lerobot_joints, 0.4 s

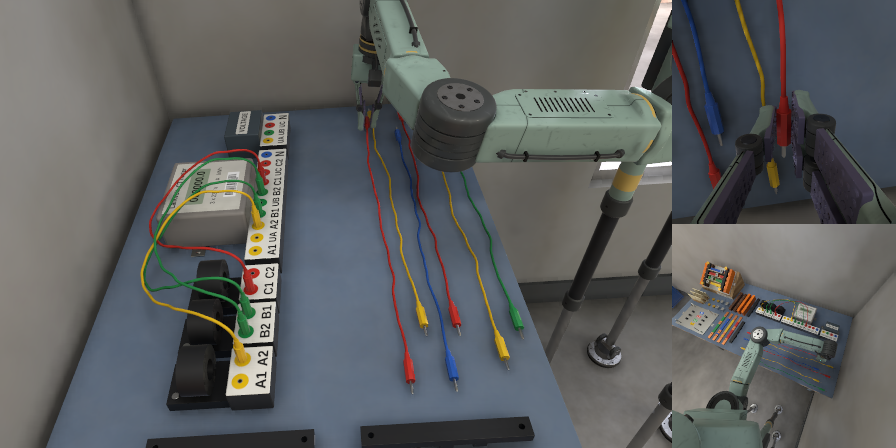R joints 11 95 82 97 -90 -97 8, 515 -463 62, 10 -5 -99, 89 -44 11, 12. Torso joints 620. Base. Camera 924 365 617, -27 -69 -68, -91 41 -6
{"j1.pos": 11.1, "j2.pos": 95.4, "j3.pos": 82.1, "j4.pos": 96.8, "j5.pos": -89.9, "j6.pos": -96.6, "j7.pos": 8.5, "grip.pos": 10, "t1.pos": 619.8, "forward.pos": 0.0, "left.pos": 0.0, "turn_left.pos": 0.0}

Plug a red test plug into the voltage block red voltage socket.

{"j1.pos": 16.2, "j2.pos": 105.7, "j3.pos": 85.7, "j4.pos": 99.3, "j5.pos": -82.0, "j6.pos": -101.4, "j7.pos": 18.0, "grip.pos": 0, "t1.pos": 620.9, "forward.pos": -0.1, "left.pos": 0.2, "turn_left.pos": 0.0}
